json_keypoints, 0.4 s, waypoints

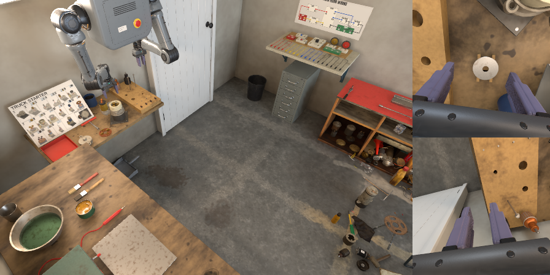R 250 -265 277, 0 0 -100, 6 100 0, 28. L 306 14 121, -1 0 -100, 13 99 0, 83. Base. Camera -1250 753 1266, 45 -54 -72, -76 -65 1
{"right": {"points": [250.3, -265.0, 396.9, 249.0, -288.8, 276.9, 251.7, -240.6, 277.0]}, "left": {"points": [307.1, 14.7, 241.3, 312.8, 65.6, 121.2, 299.8, -36.6, 121.4]}, "base": [0.0, 0.0, 0.000]}

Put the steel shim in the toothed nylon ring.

{"left": {"points": [342.8, 26.9, 161.7, 363.8, 74.1, 41.8, 321.7, -19.9, 41.7]}, "base": [0.0, 0.1, 0.000]}
